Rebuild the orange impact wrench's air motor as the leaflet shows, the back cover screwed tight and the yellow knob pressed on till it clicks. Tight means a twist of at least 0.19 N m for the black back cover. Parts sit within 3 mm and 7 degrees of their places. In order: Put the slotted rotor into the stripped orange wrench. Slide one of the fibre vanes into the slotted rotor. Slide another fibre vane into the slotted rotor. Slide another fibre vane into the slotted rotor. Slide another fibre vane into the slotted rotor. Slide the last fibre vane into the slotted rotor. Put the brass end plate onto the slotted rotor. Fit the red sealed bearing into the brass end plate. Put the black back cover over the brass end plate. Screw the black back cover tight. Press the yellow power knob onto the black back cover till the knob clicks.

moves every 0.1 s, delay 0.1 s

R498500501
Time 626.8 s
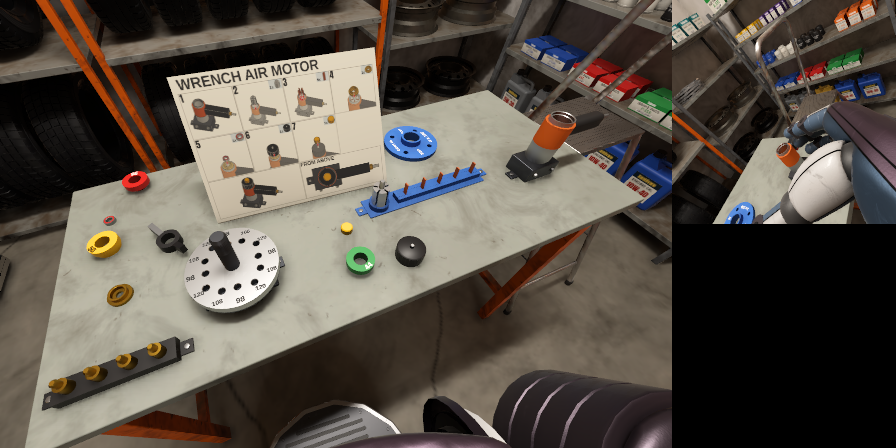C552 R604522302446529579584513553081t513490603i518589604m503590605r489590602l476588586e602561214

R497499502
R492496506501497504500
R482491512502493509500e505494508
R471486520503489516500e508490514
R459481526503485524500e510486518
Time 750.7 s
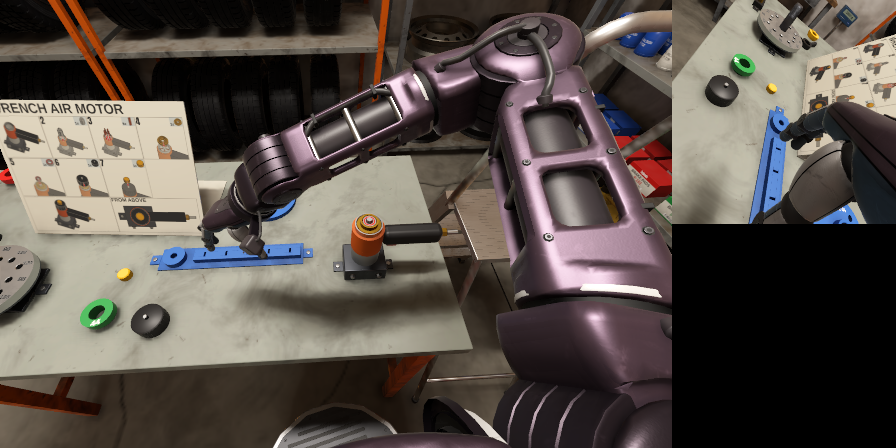C552 R455598317501600498403501524077t513495605i520583606m505584605r492534555l482533550e540532324

R452522485501486501500e450516498
R452525486501486501500
R453527486501486501500
R455528486501486500500
R455528486501486501500
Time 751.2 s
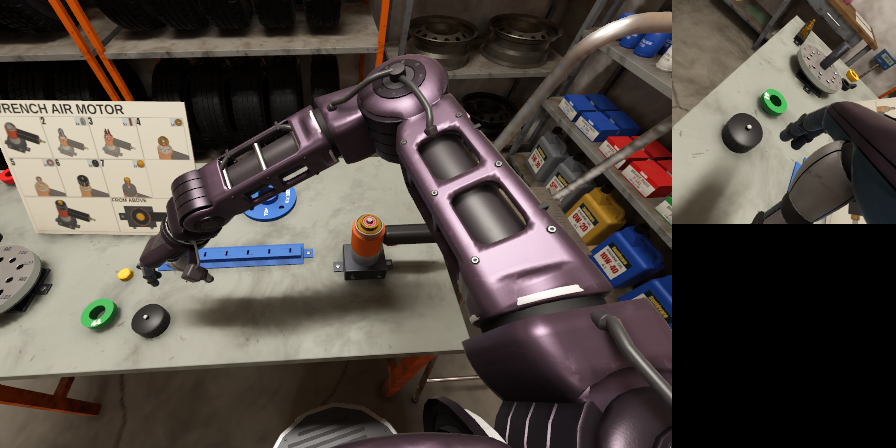C552 R430610310500600499400500498077t513495605i520583606m505584605r492534555l482533550e514541323

R456529487501486501500e463555482
R459529488501487501500e467563477
R471529492501491500500e477551477
R484525495501495500500e486533482
R495515498e495519491
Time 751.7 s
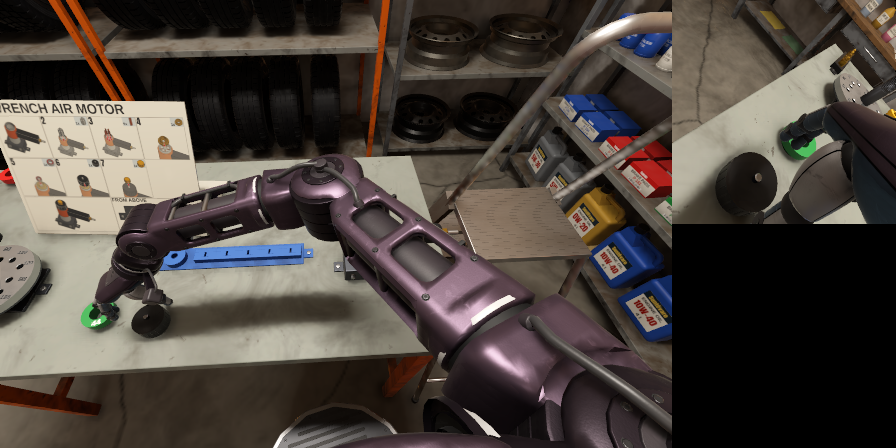C552 R409624303500600499403500476077t513495605i520583606m505584605r492534555l482533550e496565313

R500505500e500507497
R501501501e501501500
hold
hold
R499507500t500505500i500496500m500495500
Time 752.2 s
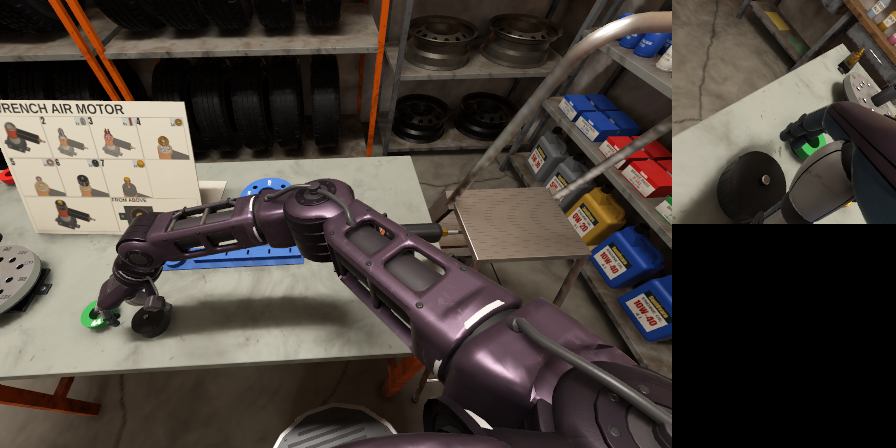C552 R408628303500600500403500474077t513495605i520583606m505584605r492534555l482533550e494570310

R499516500e499518492
R499520499m500495500e500524489
R500518499t500503499i500497499m500495500e500521490
R500511499t500504500m500495501e500512494
Rt500505500i500496500m500495500
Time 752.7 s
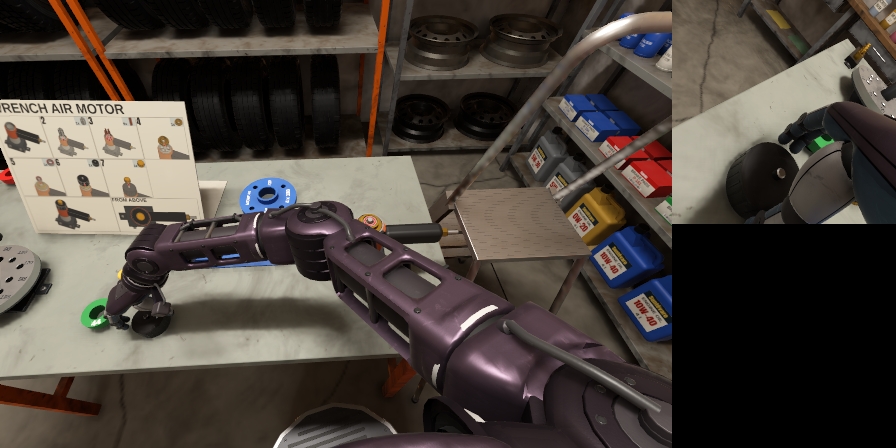C552 R408635303500600500403500474066t513500605i520579606m505578605r492534555l482533550e494577307

Rt500506500i500494500m500495500
Ri500494500m500495500
Rt500505500i500495500m500495500
Rt500503500i500499500m500499500
Rt500511500i500496500m500497499r500500499l500500499
Rt501518499i499492500m500494499r500500497l501500498
Rt501520499i499491500m500491499
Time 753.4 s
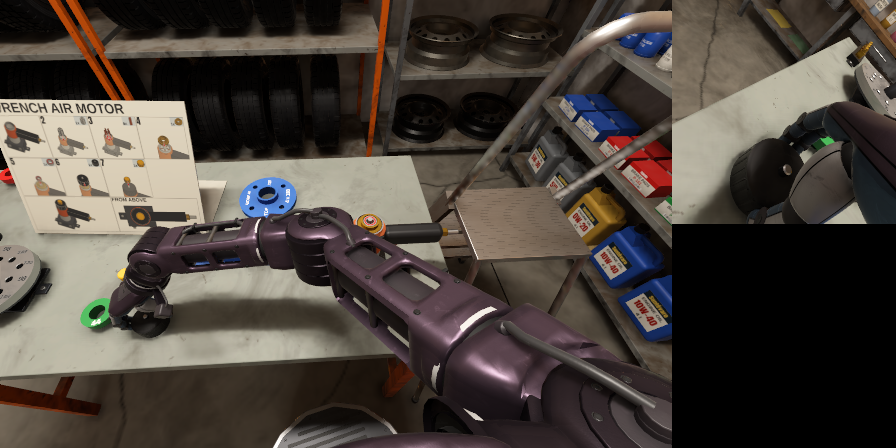C552 R408636303500600500403500474054t513505604i520573605m505572605r492534555l482533550e494579306

Rt501520498i499489500m500490499l501500498
Rt501519498r500500498l500500498
Rm500490498r500500498
Rr500500498l500500498
hold
Rr500500498l501501498
R501492499
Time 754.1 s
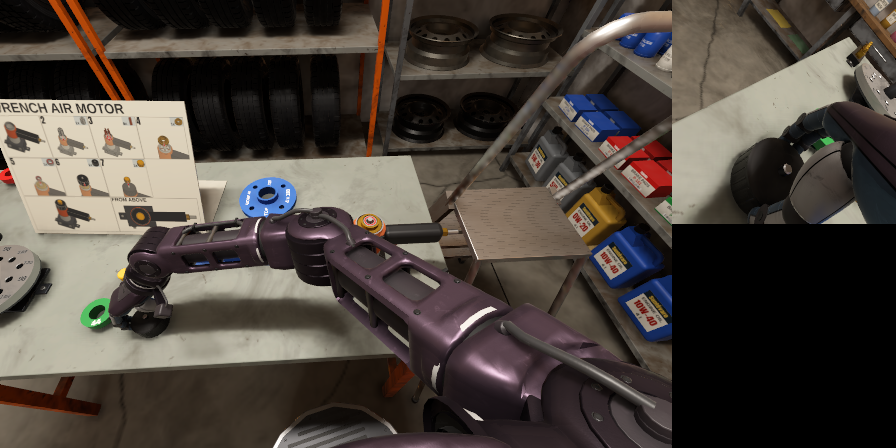C552 R408636303500600500403500474052t513507605i520572606m505571605r492533550l482533546e494579306

R502480500
R510470503500497500500r500501498l500500499
R524466506500493500500
R536465510500489500500
R543465512500488500500
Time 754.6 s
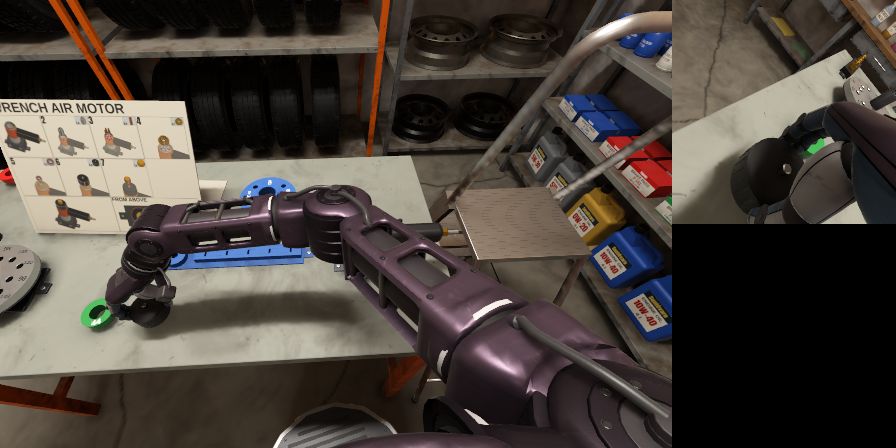C552 R414624305500600500405500468052t513507605i520572606m505571605r492534548l482534544e500574312

R544466513499487500500
R545466513499487500500e538482518
R545467513500486499500
R546469513500486499500
R547473513499487499500
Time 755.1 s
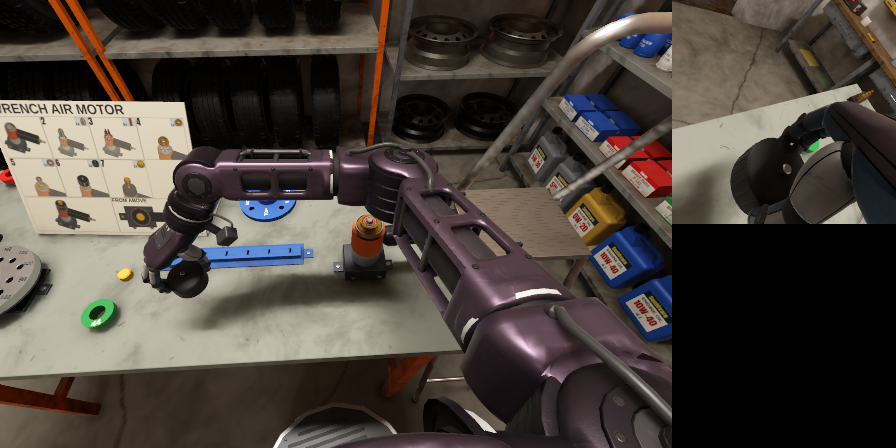C552 R437607312499600501415500447052t513507605i520572606m505571605r492534548l482534544e519566322

R549475514499487499500e537486507
R551478514500486499500e538478506
R551481514500486499500e538472504
R551485515499487499500e538469501
R553488516499487500500e539469498
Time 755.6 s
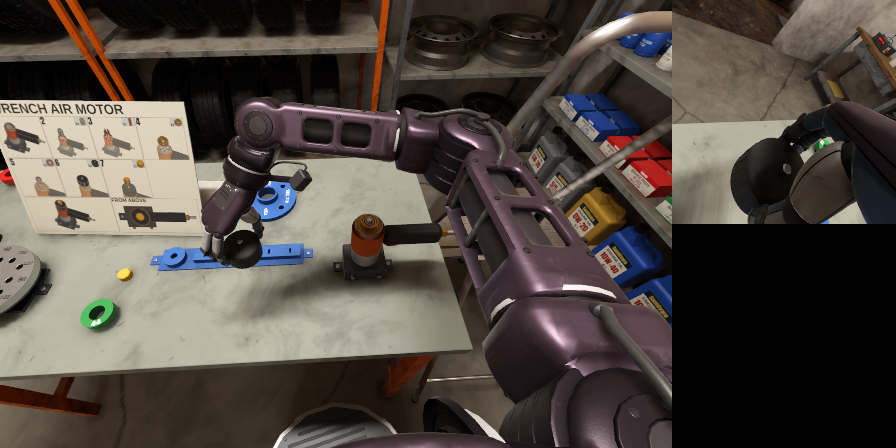C552 R462595319500600501430500429052t513507605i520572606m505571605r492534548l482534544e539556325

R553491515500487500500
R554493515500486499500
R554494516500487499500
R554495516499487499500
R554496515500487499500e522447488
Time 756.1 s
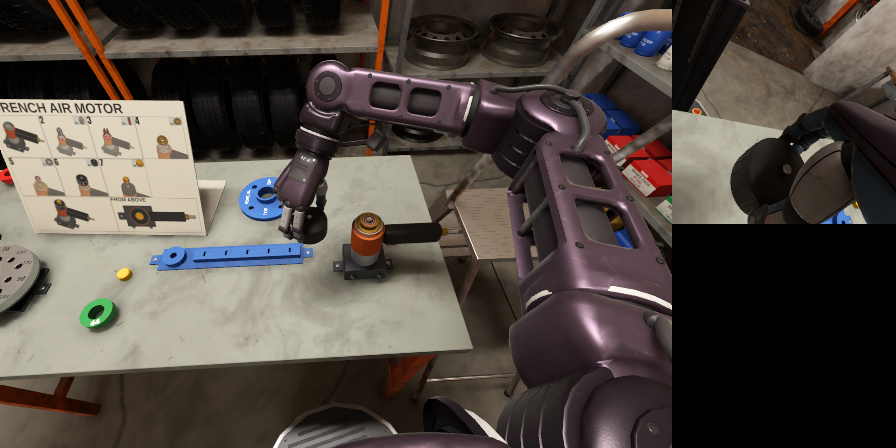C552 R490591327499600501447500415052t513507605i520572606m505571605r492534548l482534544e558548322

R553495515500487499500e512440487
R545498514500489500500e505454488
R532505510500493500500e501475493
R518508506500496499500e499491498
hold
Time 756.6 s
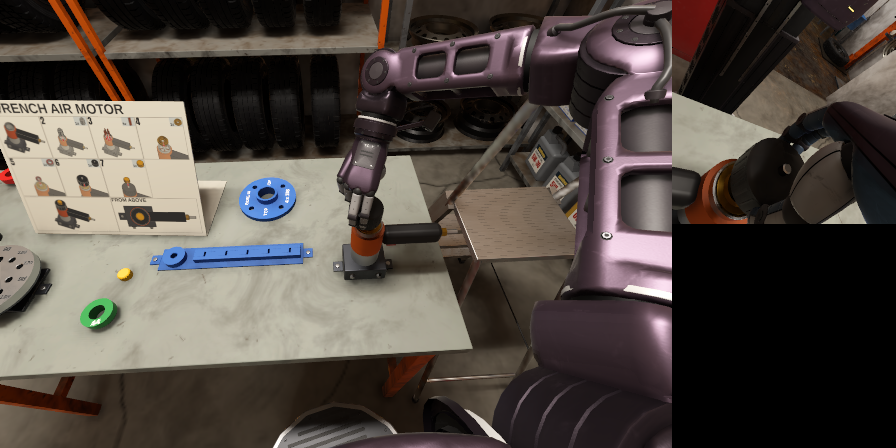C552 R512592334499600500464500407052t513507605i520572606m505571605r492534548l482534544e564526317

R501501500
hold
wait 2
R499501498500500499500
R499503498
R499505499
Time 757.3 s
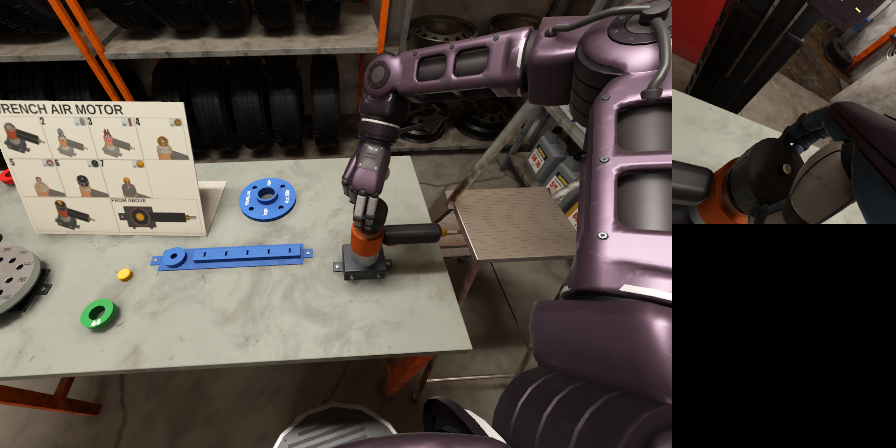C552 R513593334500600500464500407052t513507605i520572606m505571605r492534548l482534544e564526317

R499505499
R499505499
R500504499
R500504499
R499505499
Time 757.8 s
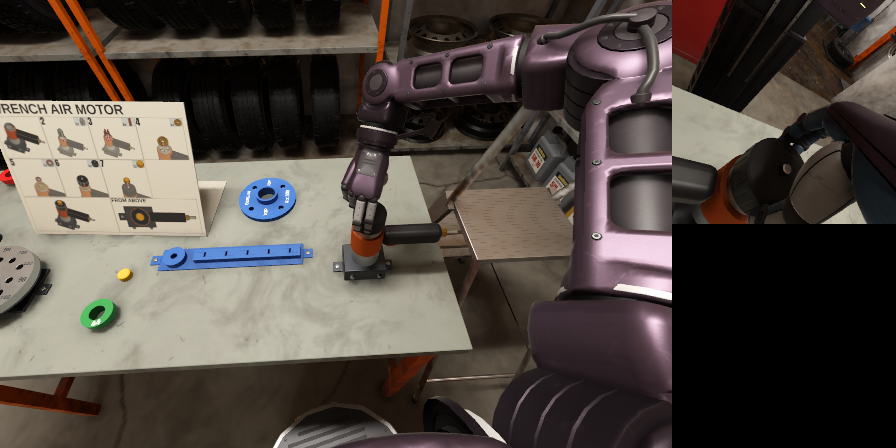C552 R513596334501600500465500406052t513507605i520572606m505571605r492534548l482534544e563528317

R499505498
R499505499
R499505499
R499503499
R499499499
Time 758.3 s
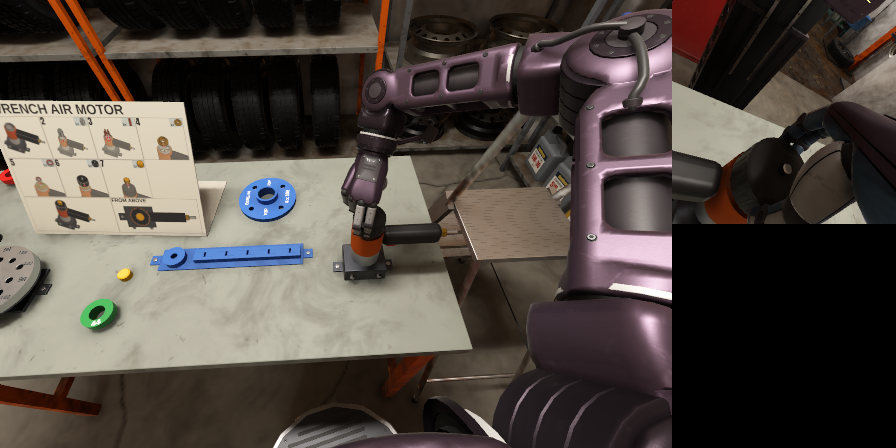C552 R513599334501600500465500406052t513507605i520572606m505571605r492534548l482534544e563529318

hold
hold
hold
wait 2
R499500499500508500500
R499500499500518500500e517506494
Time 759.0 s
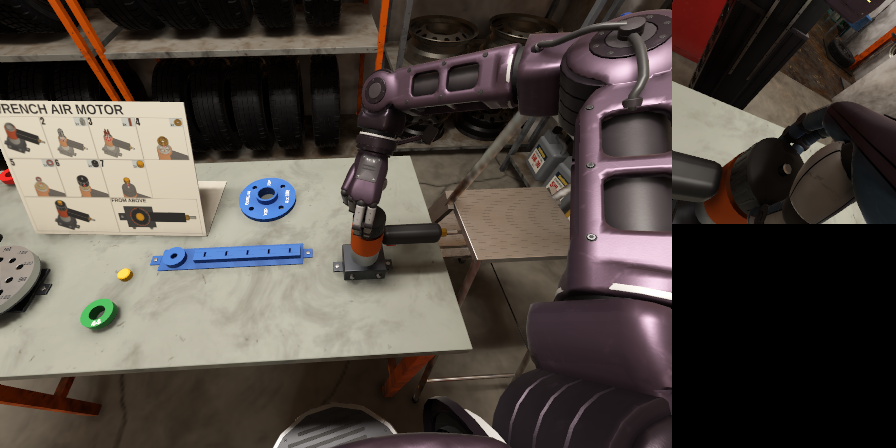C552 R513599334501600500464500407052t513507605i520572606m505571605r492534548l482534544e563529318

R500500499500533500500e532514488
R500500500500545500500e543520481
R501500500500552500500i498490499m500492499r499501499l500501499e547520475
R501500499500553500500
R500500499500553501500
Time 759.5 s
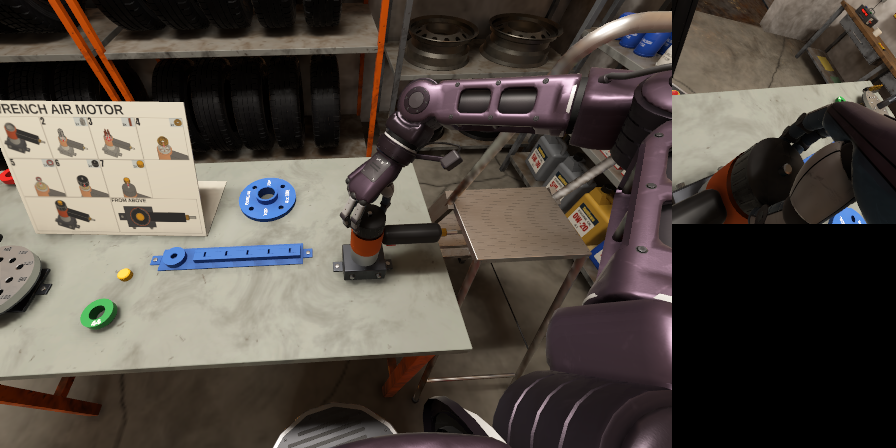C552 R513599335501600499412500453052t512507605i520572605m505571605r492535547l482534543e579536311

R500500499500552501500e528505475
R501500499500548500500
R501500499500544500500t503519498m500491499r500501500e515501484
R500500498500542500500e511508489
R500500498500543500500e509516493
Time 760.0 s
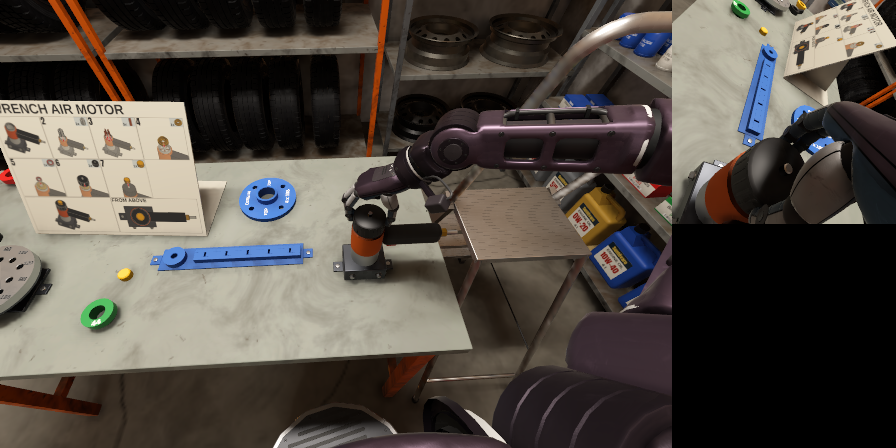C552 R514599335500600499406500535053t512507605i520573605m505572605r491535547l482535543e592537299

R500500498500544500500
R500500498500547500500
R500500498500551500500
R499500498500550500500e475495525
R499500498500546499500e465486529
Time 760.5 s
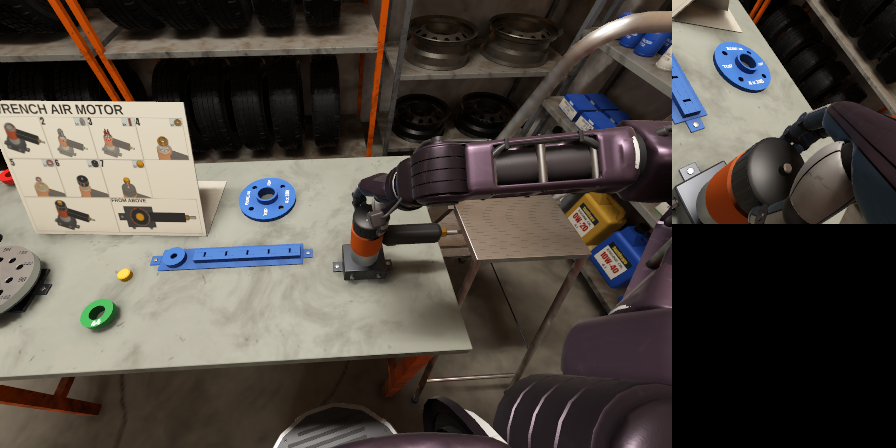C552 R514599334498600499463500593052t513507605i520573605m505572606r491536547l482535543e591541301

R498500498499544499500e452460529
R498500497499547498500e432435527
R500499498500553497500e420431519
R500499498500555497500e420445509
R500499498500555498500e426458500
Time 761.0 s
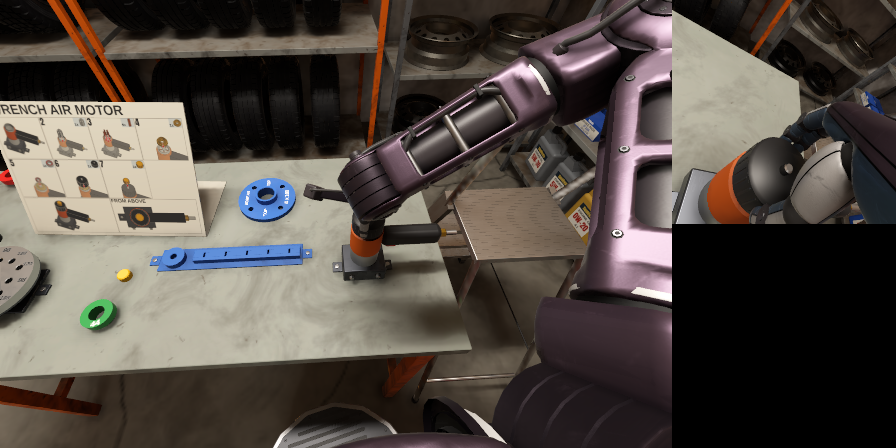C552 R513599334498600500545501589052t512508605i520573605m505572605r491536547l482535543e563520314

R500499498500555498500e431466494
R499498498500549498500e446479493
R499498499500529499500
hold
R500499499
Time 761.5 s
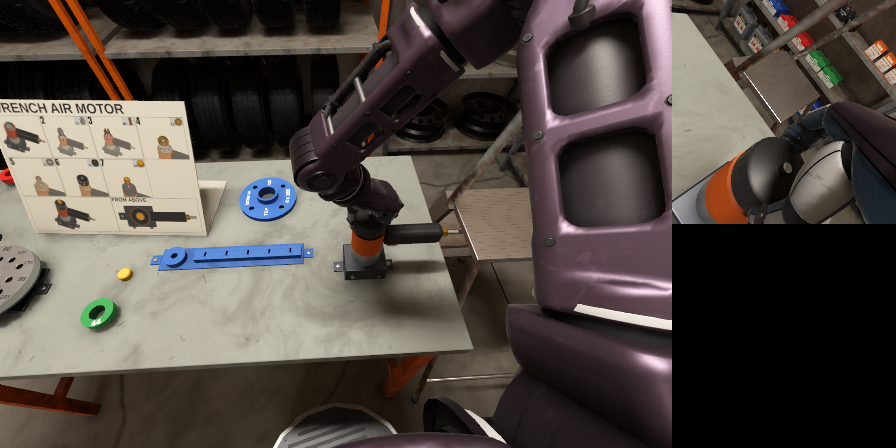C552 R514598334499600501594501535052t513507605i520573605m505572606r491536547l482535543e536506313

hold
Rt501517498
Rt500508500i499495500m500496500
R499499499500498500500t500499500i500501500m500501500
R499499499500482500500t500498500i500503500m500503500
R500500499500461500500t500496500i500505500m500505500
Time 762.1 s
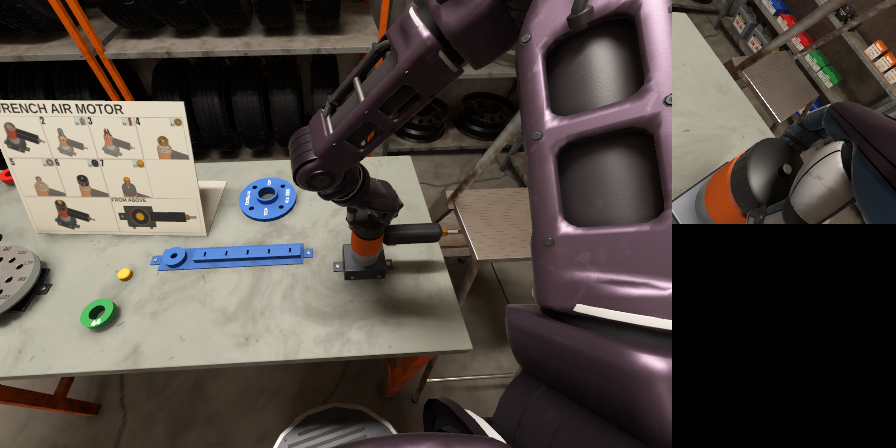C552 R514598334499600501592500538055t513505605i520574605m505573606r491536547l482535543e536506313

R500500499500447500500e534499497
R499500499500443500500i500501500e551510499
R499500499500443500500r500500503l500500502e565520497
R499501499500442500500r500499503l500499503e574528491
R499500499501442501500t499500500r500498506l500498505e576532482
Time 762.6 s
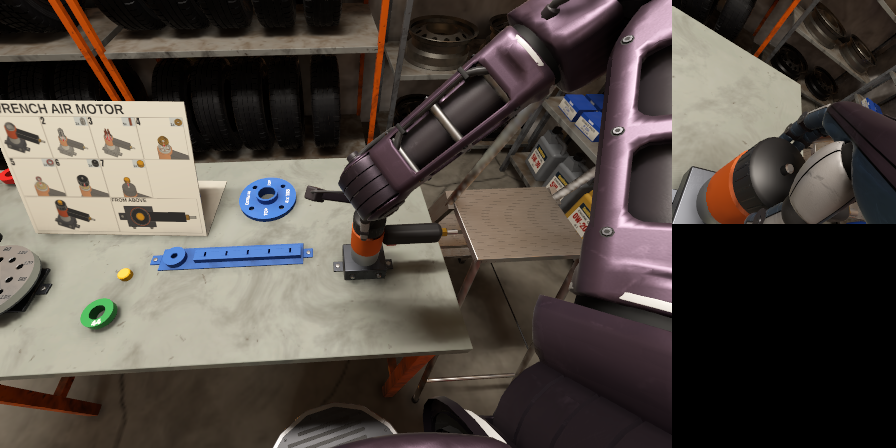C552 R514599334500600499523501597062t513502605i520577605m505577606r491536548l482535544e555509312

R499500499501443501500r500499503l500499503e571535476
R499500500500446500500r500500503l500500503e557532475
R500501500500452500500r500500502
R499500500500457501500r500499502
R499500500500462501500r500500502l501500501
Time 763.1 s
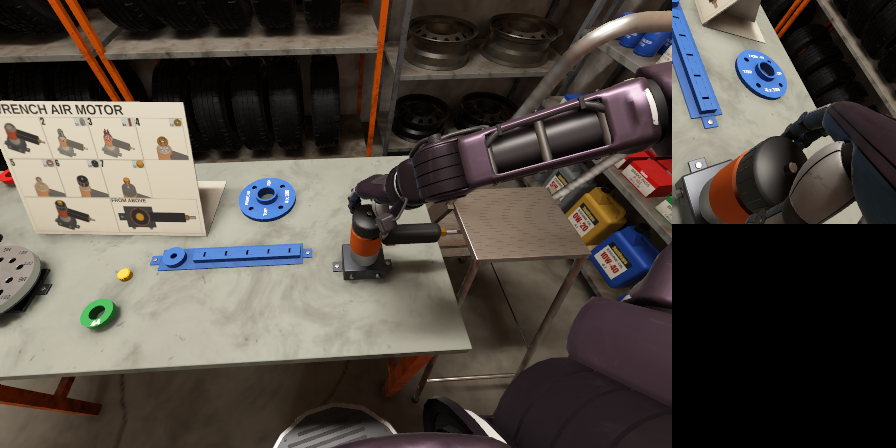C552 R513599334501600499435501576062t513502605i520577605m505577606r491534554l481533549e585523302

R499499501500466501500e509510495
R499499501501468501500r500500501e506514499
R498499501501466500500e505523503
R499500500500461500500e504532506
R499500499500458500500
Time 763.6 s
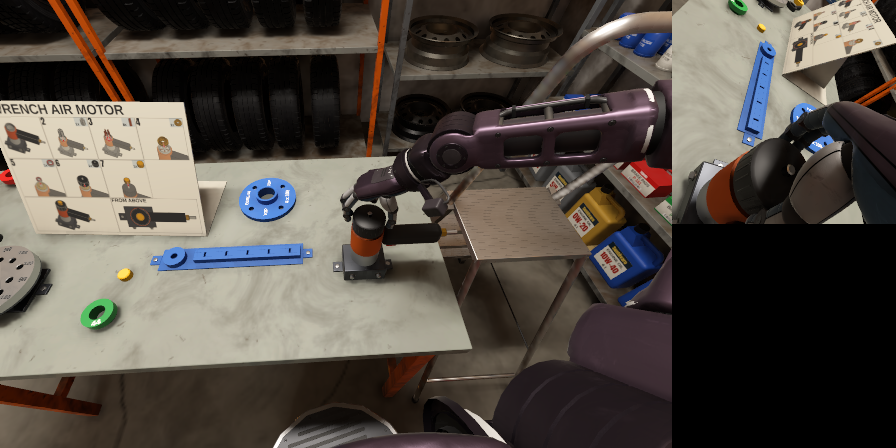C552 R513599334501600500403501524062t512502605i520577605m505577606r492534555l482533550e590530300

R499500499500453501500
R498500499500446500500
R498500499500443500500
R498499499500442500500e463503527
R499500498500445500500e459493525
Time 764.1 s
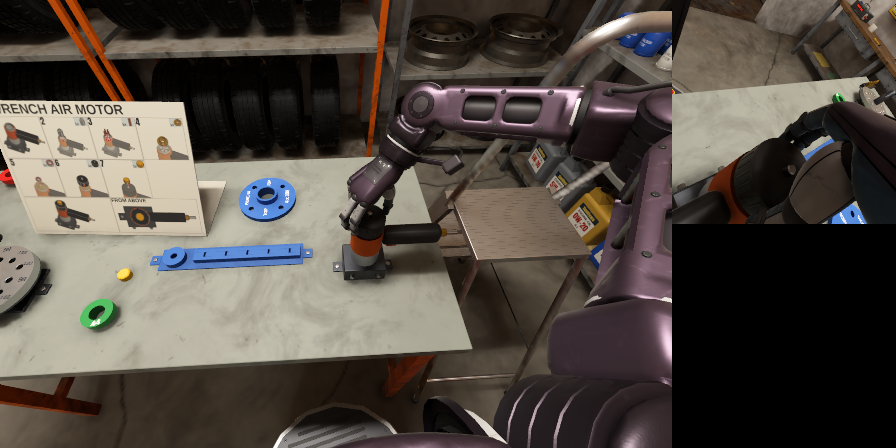C552 R513599334500600500421500439062t512502605i520577605m505577606r492534556l482533550e581539309

R498500498500448500500e452472521
R499500499501458500500e450459515
R500498500501477499500
R501498500501492499500
R502500499
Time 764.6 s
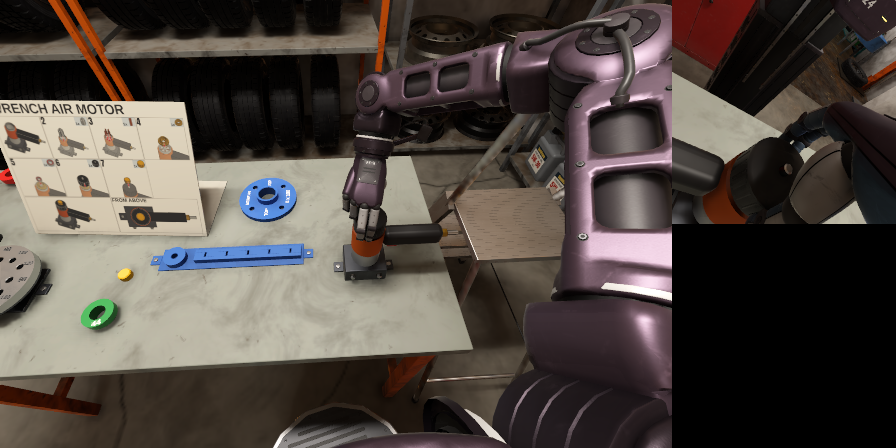C552 R513599334499600499478499403063t512502605i520577605m505577606r492534556l482533550e561528319

hold
hold
hold
hold
R499499499
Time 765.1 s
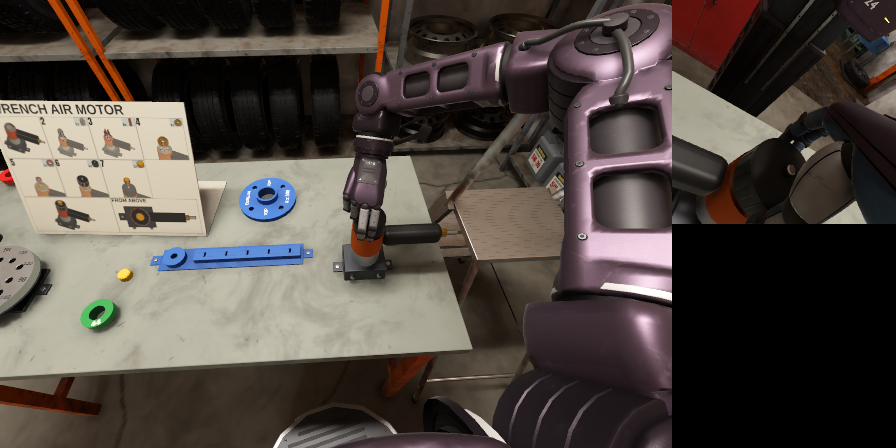C552 R513599334500600500478500402063t512502605i520577605m505577606r492534556l482533550e561528319

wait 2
R499499498500501500500t500502500i500496500m500497499
Rt500504500i500494500m500495499
R499499499500501500500
R499500499500502500500t500504500i500495500m501495500e499496499
R499500499500503500500t500499500i500499500m501495500e500497499
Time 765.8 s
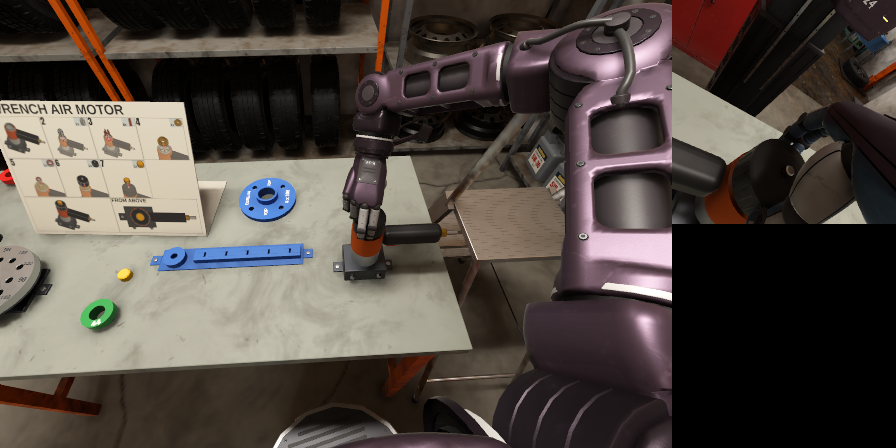C552 R513599334499600500477500403056t513504605i520573605m505573605r492534556l482533550e561528319

R499499499500504499500t500501500m500500501e502499499
R500499499500509500500t501509500i500496500m500497500r500500499e509504498
R500500499500516500500t501518499i499492500m499493499r500500497l500500498e517507495
R500500499501531500500t502523498i499489500m500490498e533514489
R499500498501546500500i499489499e546522482
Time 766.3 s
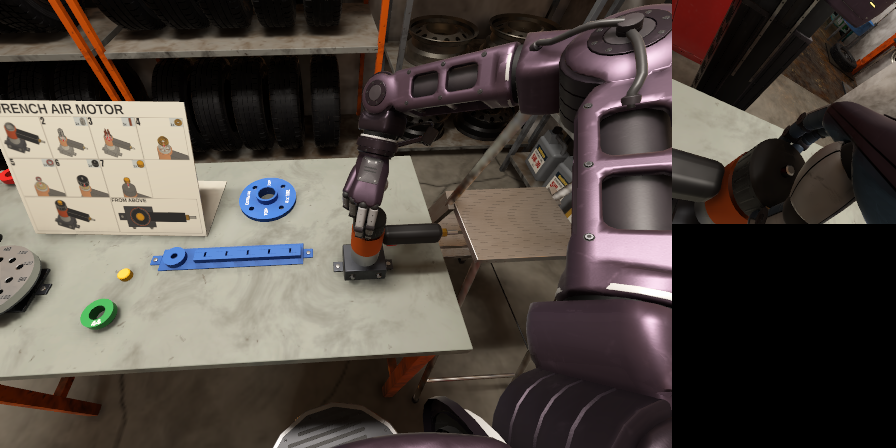C552 R513599334500600500464500407054t512505605i520572605m505571605r492534554l482533549e564529317

R500500498500555500500t503523497i499487499m500489498r500500498l501500498e550523476
R500500499500556500500r500500498
R500499499500555500500r500500498l501500498e538508472
R500499498500554500500t504522497r500500498l500500498
R500500498500549501500
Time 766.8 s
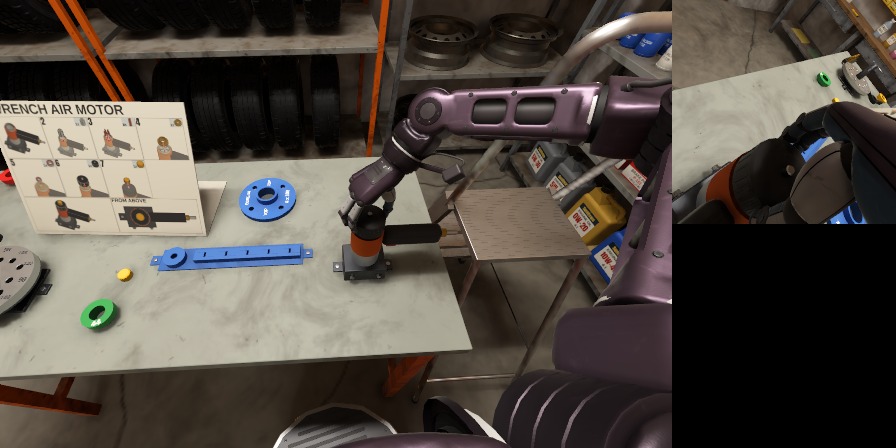C552 R513599334501600500404501472052t511506605i521571605m505571605r492534551l483533546e585536306

R499500498500544501500t504522497r500500498l500500498
R499500497500540500500e510500489
R499500497500540499500e509512493
R499500497500541499500e507520497
R499500497501544499500t506522498r500501499l500501499
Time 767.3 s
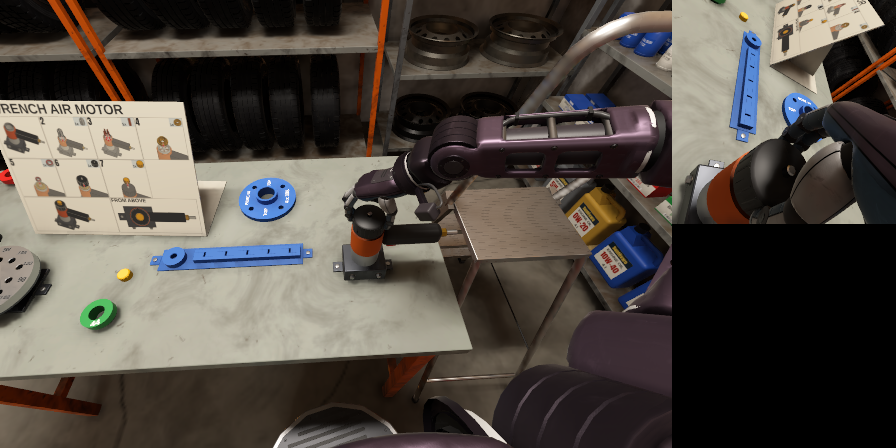C552 R513599334500600499412500548052t511507604i520571605m505571605r492533549l482533544e592537298

R499499498501550499500
R498499498500554500500
R498500497500556500500e461484532
R496500497500555499500e442455535
R497499497500553498500i498486499m500488498r500501499l500501500e427434528
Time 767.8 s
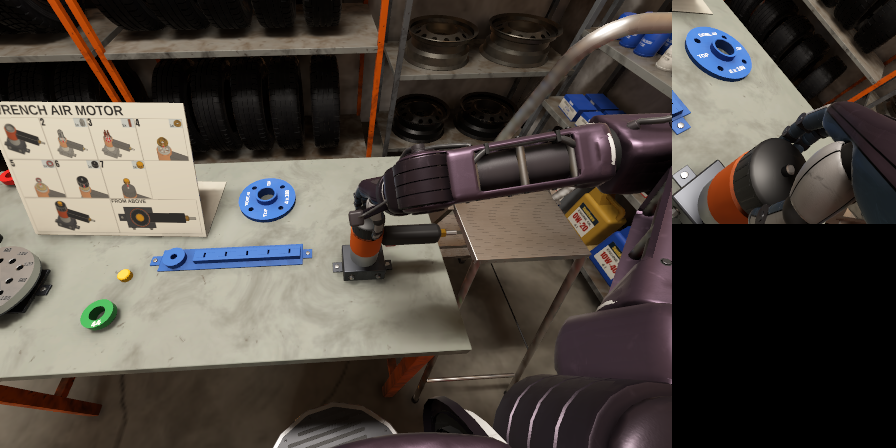C552 R513600334498600499482501598052t512507605i520572605m505572605r492534548l482534543e584539307

R498499498500553498500e422437518
R499499498500554497500e423448508
R499499498500555498500e427459500
R499499499500556498500e432467493
R499499499500548499500e450480493
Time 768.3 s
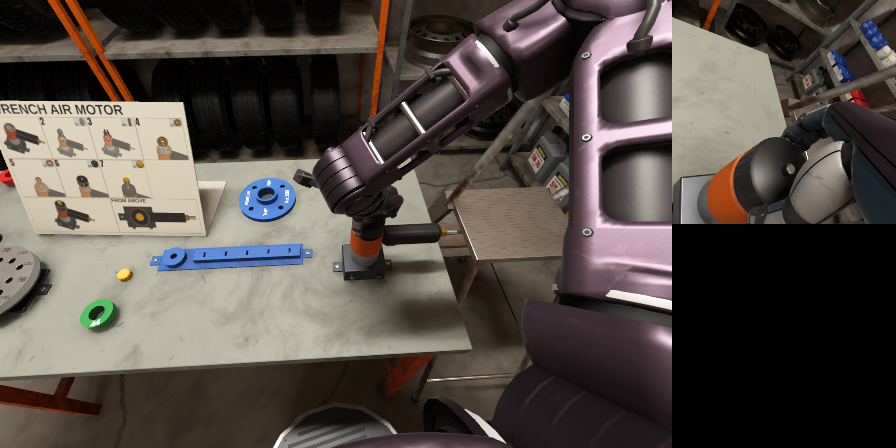C552 R513599334499600500569501572052t513507605i520572605m504572605r492535547l482535543e548512315

R498498499500528499500
hold
hold
R498499499500499499500t501518498i499488499m500490498r499501500
R498499500500495499500t500508500i499495500m500496500r500501500
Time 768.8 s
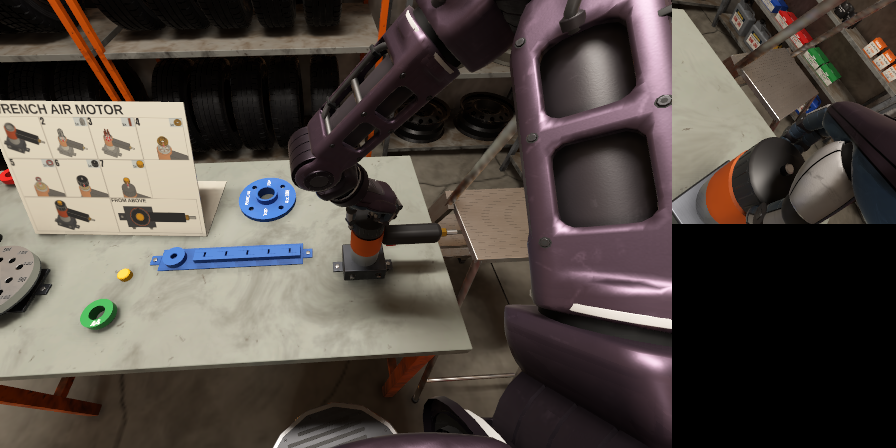C552 R513599334499600500594501535052t514507605i520572605m505571605r492535547l482535543e535507314

R499499500500476500500t500499500i500501500m500501500r500499500
R499499500500455500500t500497500i500503500m500503500r500499500e523495496
R499499499500444500500t501496500i500504500m500504500e540501497
R499499499500442500500t500497500i500503500e555511498
R500500499500442500500i500501500e567520495
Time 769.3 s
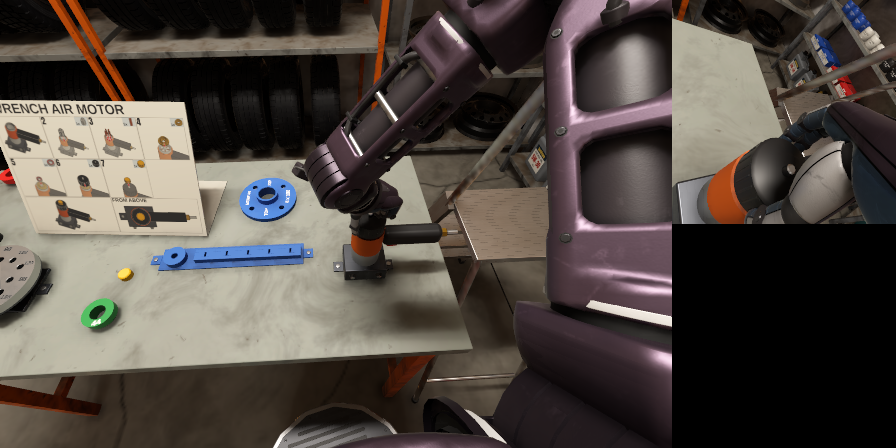C552 R514599334500600499564500577058t514504605i520576605m504575605r492535547l482535543e544506313

R500500499501442500500m501501500r500500502l500500501e574528489
R500500498501442500500t499499500r500499505l500498504e576533481
R500499499500444500500r500499504l500499503e568534475
R500500499500448500500l501498504e554528474
R499500500500453501500t499500500r500500502l501499503
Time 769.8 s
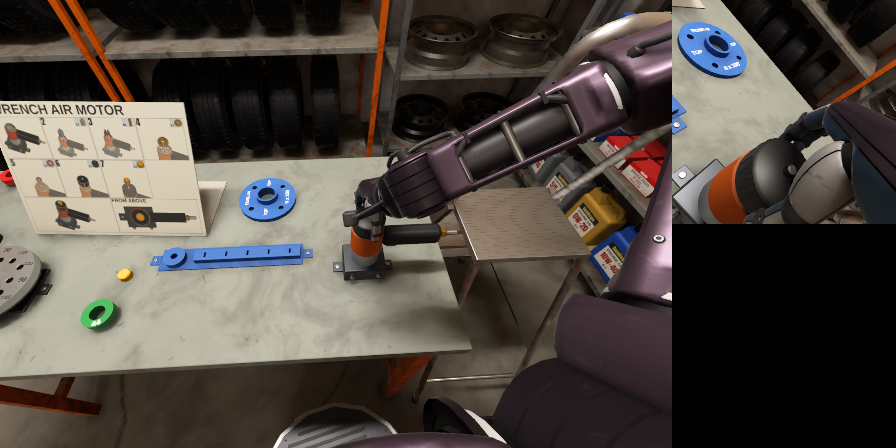C552 R513599334501600499467501595062t514502605i520577605m505577605r492534551l482534546e578519306

R499500500500457501500l501499503
R499499500500463501500r500500502
R499499501500466501500r500500502e509511496
R499500501501467500500l500500501e507517500
R499500500501464500500r500500502e506527503
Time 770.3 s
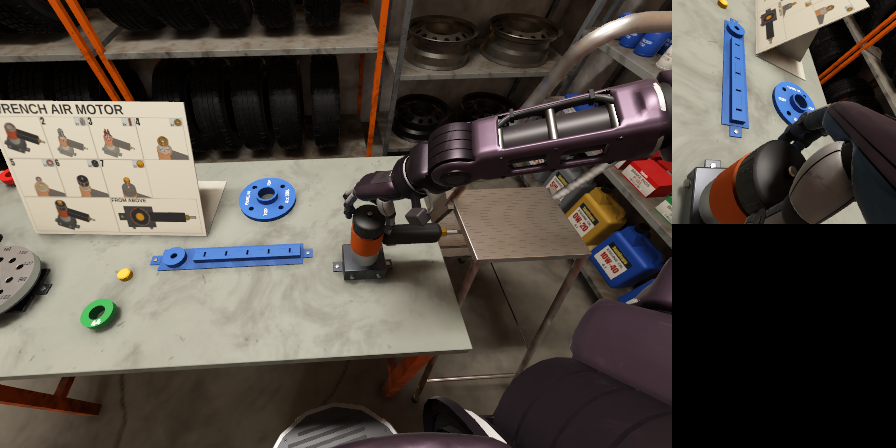C552 R513599334500600499413500548062t513502605i520577605m505577605r492534554l482533549e589526300

R500500499500461500500r500500501e502532507
R500500499500458500500
R499500499500451500500
R498500499500446500500
R497499499500442501500e465504528
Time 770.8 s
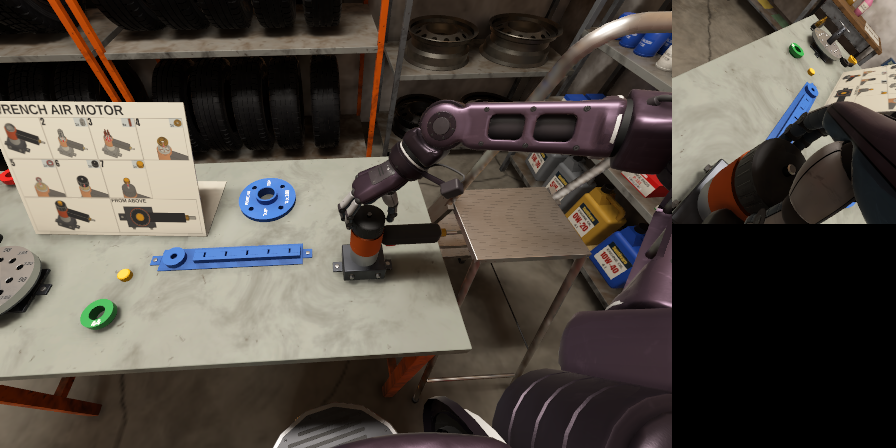C552 R513599334501600500402501479062t513502605i520577605m505577605r492534555l482533550e587538305

R498500499500442500500
R498500499500445500500e456489525
R498501498500449499500e448466520
R500499499501464499500e455460512
R501498500501482499500
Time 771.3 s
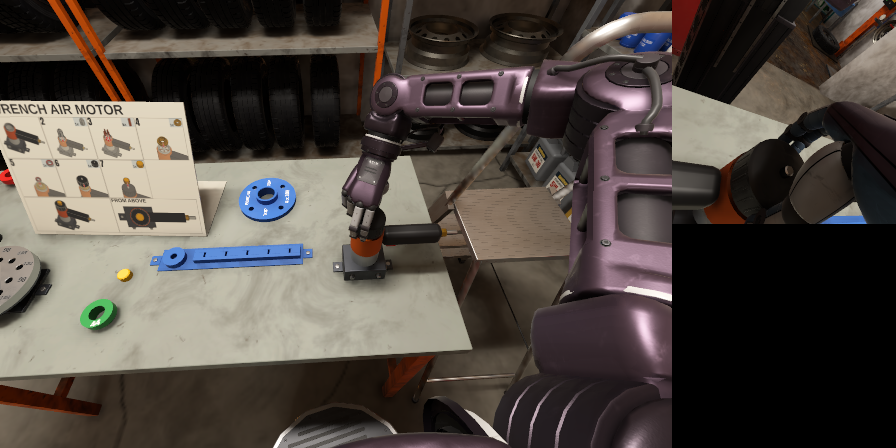C552 R513600333499600499463499407062t513502605i520577605m505577605r492534555l482533550e566534317

hold
hold
hold
hold
Rt500499500i500499500m500499500
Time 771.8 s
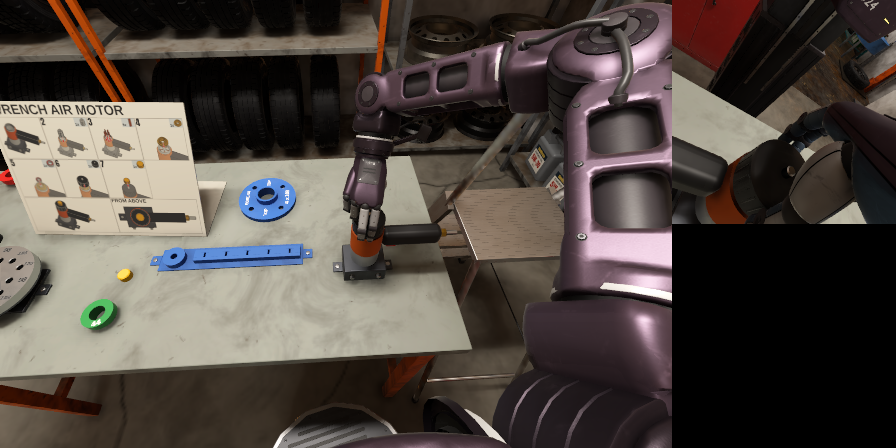C552 R513600334499600500478499402062t513502605i520577605m505577605r492534555l482533550e560528319

Rt500503500i500495500m500495500
R500499499500501500500
R500499499500502500500i500495500m500495500
Rt500503500i500495500m500495500
R499500499501503499500t500499500i500499500m500499500
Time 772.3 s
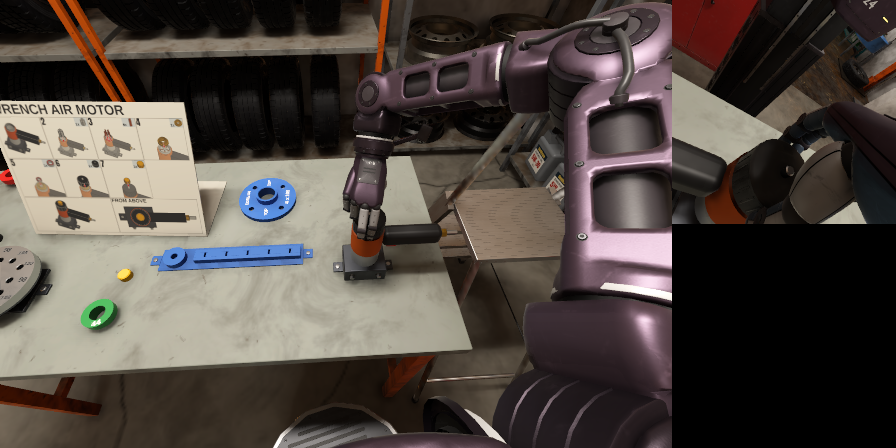C552 R513599334499600500477499403056t513504605i520573605m505573606r492534555l482533550e561528319

R499500499500504500500t500507500i500497500m500496499r500500499l500500499
R499499499500509500500t501516499i499493499m500493498r500500497l500500498
R499499500500517500500t502522498i499490499m500490498e516506495
R499500499500532500500l501500498e531512489
R499500498500546500500t501522497i499488499m500488498r500500498l501501498e546523482
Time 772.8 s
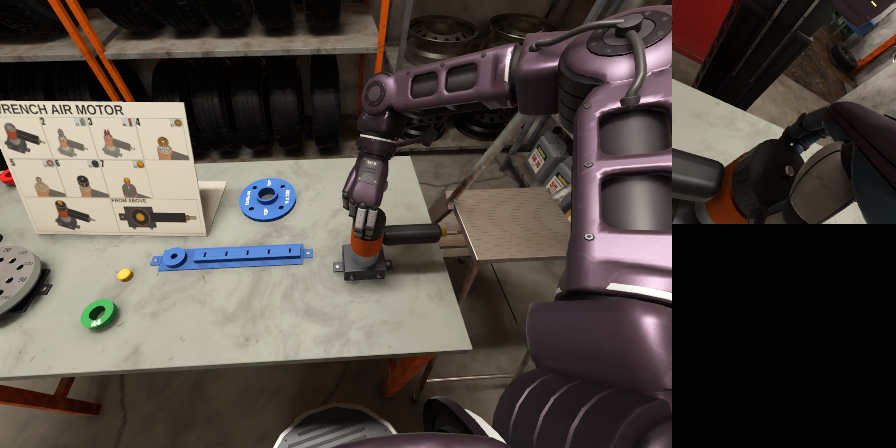C552 R513599334500600500464500407053t513506605i520571605m505571605r492534553l482533548e564529317

R500499498500553500500r500500498e550524476
R500499499500555500500r500500498l500500498
R500499499500555500500t503522498r500500498l500500498e537506472
R500499499501554500500
R500499499501549500500r500500498l500500498
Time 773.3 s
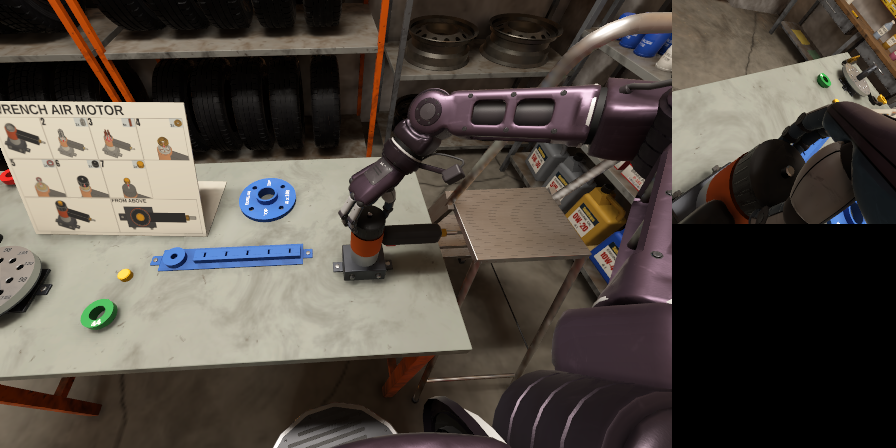C552 R513599334501600500404501471052t512506605i520571605m505571605r492534550l482533545e585537306

R500499498500544500500
R499500498500540500500e511502489
R499500497500540500500e510513492
R500499497500541500500t504522498r500501499l500501499e507521496
R500500498500545499500
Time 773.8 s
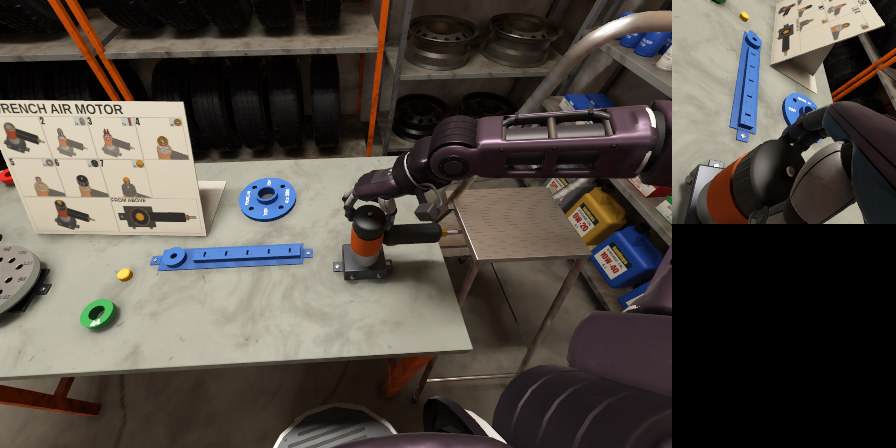C552 R513599334500600499412500548052t511506605i520571605m505571605r492533548l482533544e593537298

R499500498501550499500
R499499498501554499500
R498499498500555500500t504521498i498487499m500487498r499501500l500501500e461484532
R497500497500554499500e441454535
R498500497500554498500e425433529
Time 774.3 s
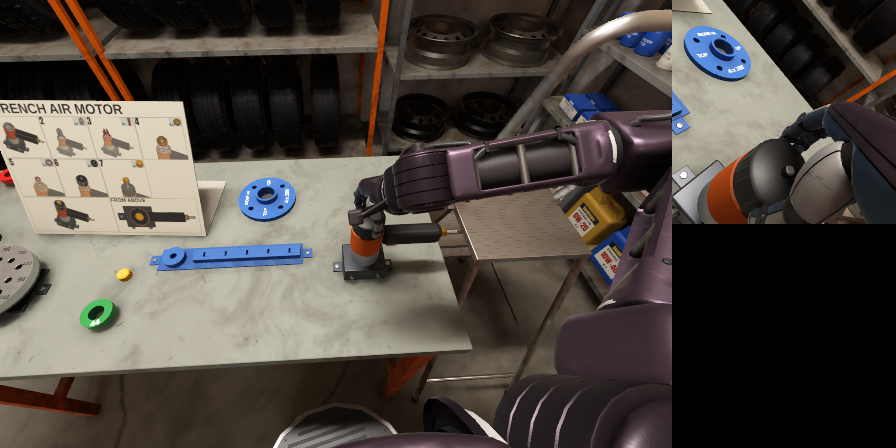C552 R513599334499600499482501598052t512506605i520571605m505571605r492535547l482534543e584539307

R499499498500555498500e419435517
R499499498500555498500t506520498r500501499e422449507
R500499498500556498500e427460499
R500499498499556498500e433468493
R498498498500546498500e452482493
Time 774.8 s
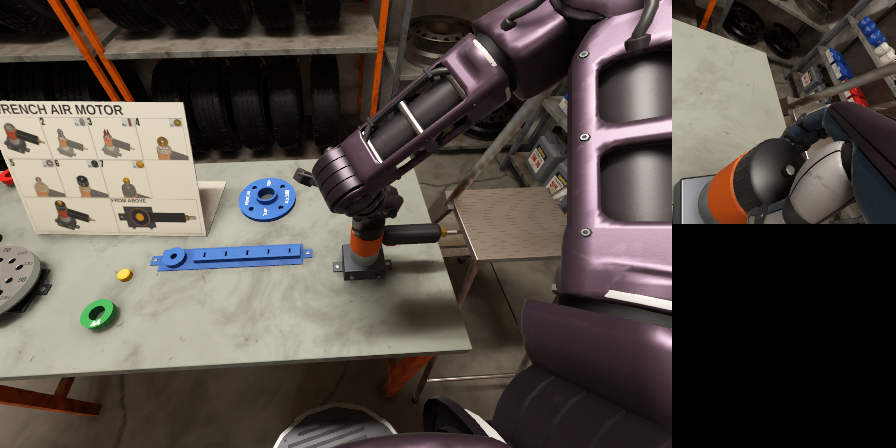C552 R513600334499600500571501571052t514507605i520572605m504571605r491536547l482535543e547511315

R497498499500525499500t500521497
hold
hold
hold
Rt500511500i499492500m500493499
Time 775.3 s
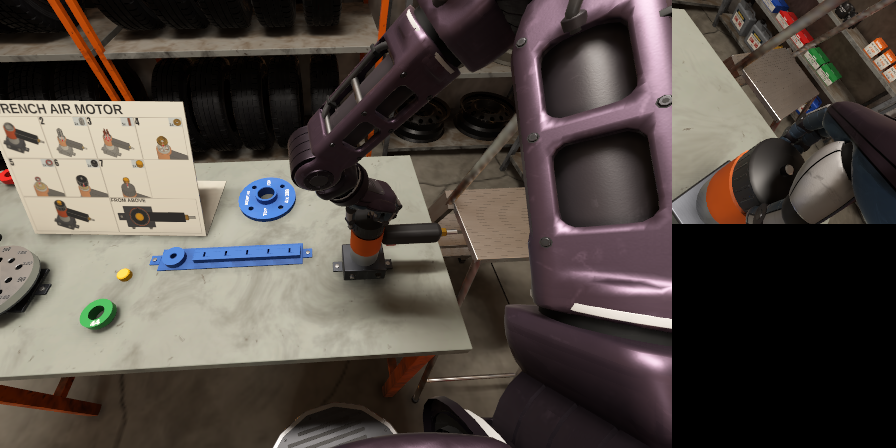C552 R513599334499600500594501535052t514507605i520572605m504571605r491536547l482535543e535507314

R499499499500495499500t500501500i500499500m500499500
R499499499500476499500t500498500i500502500m500502500
R499499499500455500500t500496500i500504500m500504500e522494496
R499499499500444500500t500496500e539500497
R500499499500443500500t500497500e554510498
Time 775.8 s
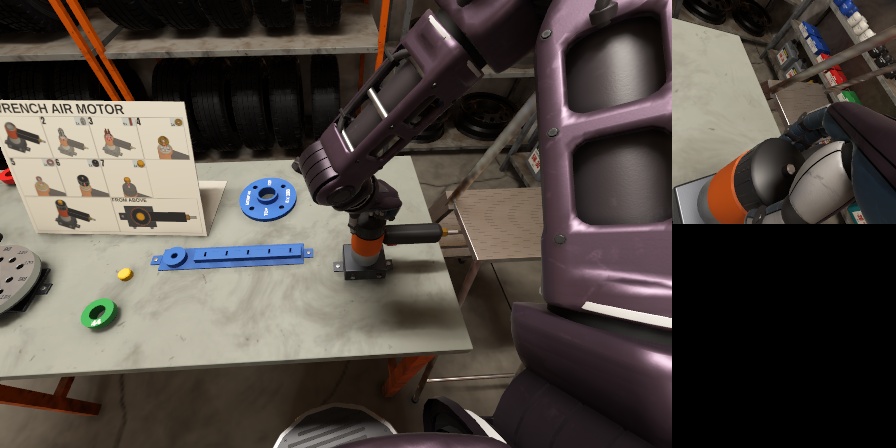C552 R514599334500600499571501570059t514504605i520576605m504575606r491536547l482535543e540506313

R500499499500442500500i500501500m500501500e568520495
R500499499501442500500t499500500m501501500r500500501l500500502e575528489
R500500499501443501500r500498505l500498504e576533480
R500500500501444500500r500499504l501497504e567534475
R500500500501448500500r500498504l501499504
